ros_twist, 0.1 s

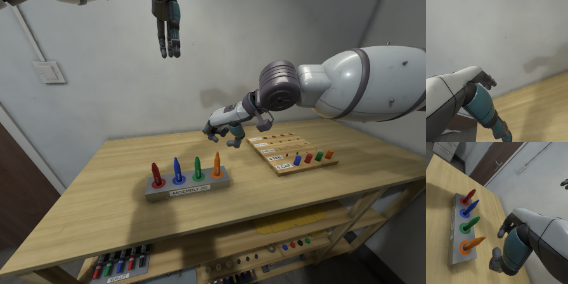R 635 -247 999, 26 -13 -96, 74 66 11, 16, tips 24 33 133, 26 83 135, 9 54 93. L 819 -143 1276, 0 0 -100, -100 0 0, 119, tips 22 14 152, 30 -130 154, 6 -130 154. Base. Camera 257 -37 1262, 78 -36 -52, -41 -91 0

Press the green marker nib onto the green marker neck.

right_twist: {linear: {x: -0.022, y: -0.226, z: -0.047}, angular: {x: 0.00, y: 0.03, z: 0.13}}
right_gripper: {position: 0.016}
right_thumb: {thumb_x: 0.000, thumb_y: 0.000, thumb_z: 0.000}
right_index: {index_x: 0.000, index_y: 0.000, index_z: 0.000}
right_middle: {middle_x: 0.000, middle_y: 0.000, middle_z: 0.000}
left_twist: {linear: {x: 0.000, y: 0.000, z: 0.000}, angular: {x: 0.00, y: 0.00, z: 0.00}}
left_gripper: {position: 0.119}
left_thumb: {thumb_x: 0.000, thumb_y: 0.000, thumb_z: 0.000}
left_index: {index_x: 0.000, index_y: 0.000, index_z: 0.000}
left_middle: {middle_x: 0.000, middle_y: 0.000, middle_z: 0.000}
cmd_vel: {linear: {x: 0.000, y: 0.000}, angular: {z: 0.00}}
